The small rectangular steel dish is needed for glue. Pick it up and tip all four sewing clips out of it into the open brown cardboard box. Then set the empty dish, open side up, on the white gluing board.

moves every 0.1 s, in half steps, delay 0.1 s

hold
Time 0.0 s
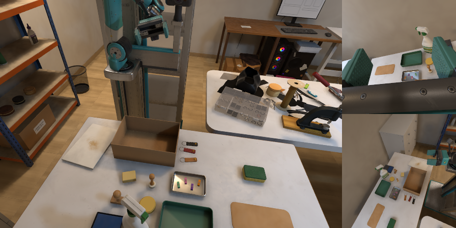C541 R485565429506507400404528496094e435524507

R506514494508502482500
R514530486515504462500
R512526488513502468500
hold
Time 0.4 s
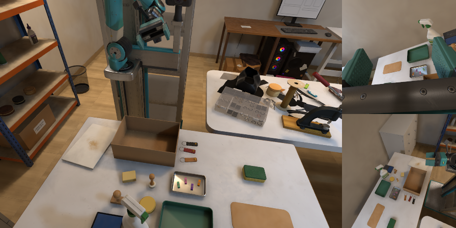C541 R487570427506513401411545500094e437524507

R500500500502500498500
hold
hold
R496514488506502484500
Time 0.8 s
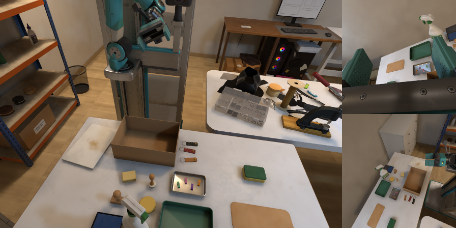C541 R487570427507514401411546500094e437524507

R487538470517506458500
R485562450528512431500
R486576442536518415500
R494586438540524407500
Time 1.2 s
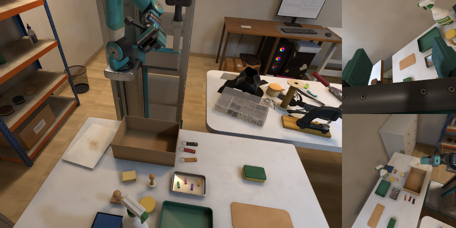C541 R485581418508528404439578517094e439524505

R502592440541530403500
R512592442541534405500
R519590447544538409500
R527592449544542411500
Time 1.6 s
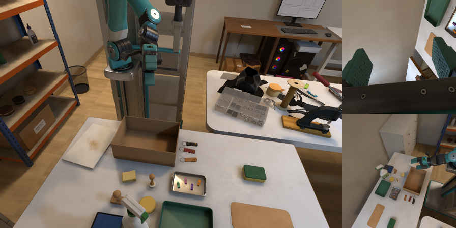C541 R486600406512548413507587549094e447526496

R533592451546544413495
R537590453546548417500
R539588455548552419489
R545586461548556423500
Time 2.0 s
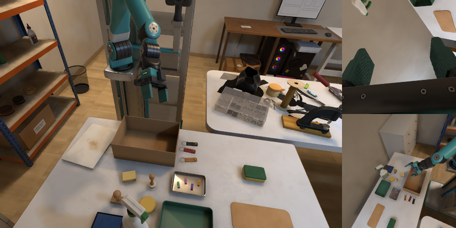C541 R494618396519565427569544557078e456531480

R547584463550558425485
R551578465550560429500
R549576465552562431485
R551574471552564437500
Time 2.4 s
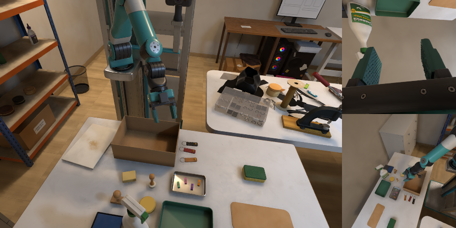C541 R504635388528577443596483524048e462540464

R551570473554564441486
R553568473556568440500
R549562475557568446490
R553564477561568448500
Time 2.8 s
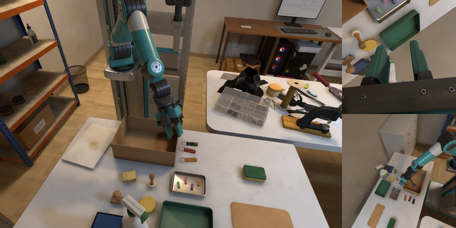C541 R515650383538583460577447465024e467553450

R553560479561566452496
R553560479563566456500
R555558481563564462500
R557560478565564466500
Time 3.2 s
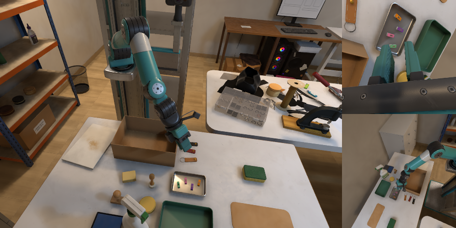C541 R526662378550584477531458415020e470569438

R561560480565560468500
R560560482557554474500
R554558487543540481500
R538540491526524489500
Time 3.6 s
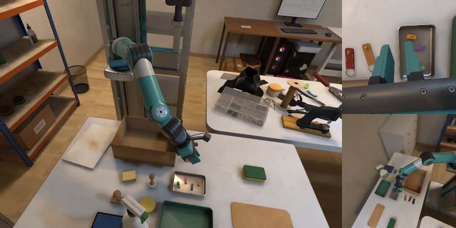C541 R538675374558581490491495401020e473591430

R516518496512510496500
R506500500
hold
hold
R502518500
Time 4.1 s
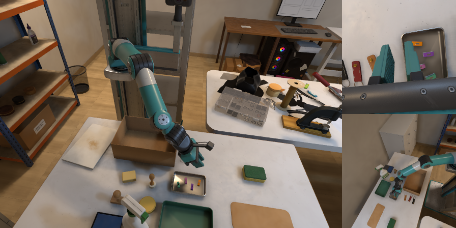C541 R540677374560580492486500401020e474595430

R506548498
R508574498
R508580498
R506568498
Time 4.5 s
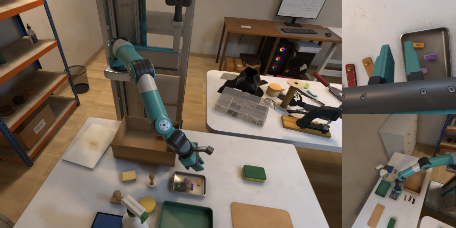C541 R541688374559580492487500401020e475607428

R502556498
R500538498
R500524500
R500514500
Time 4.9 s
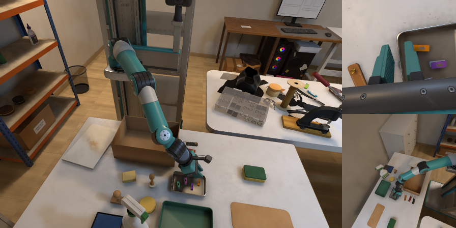C541 R542699373559580492487500401020e475617429

hold
hold
R500498500500500500480
hold
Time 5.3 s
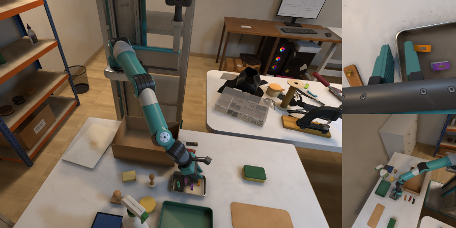C541 R542700373560580492487500401020e475618429

hold
hold
hold
hold
R500486500
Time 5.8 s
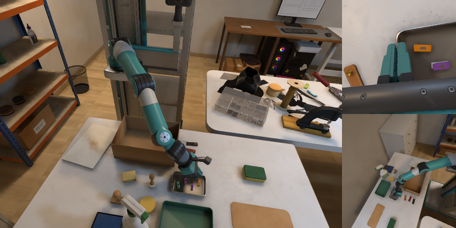C541 R542700373560580492487500401002e475618429

R500468500
R500440500
R496416502
R488398508500496500500
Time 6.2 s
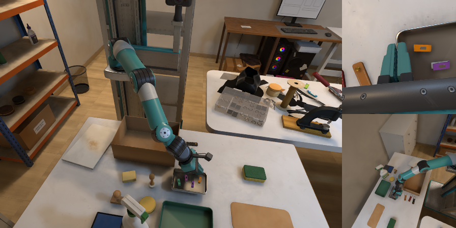C541 R542689374560580492487500401002e475606429

R476392515500490500500
R457404525500478500500
R435420536500468500500
R415442546500462500500
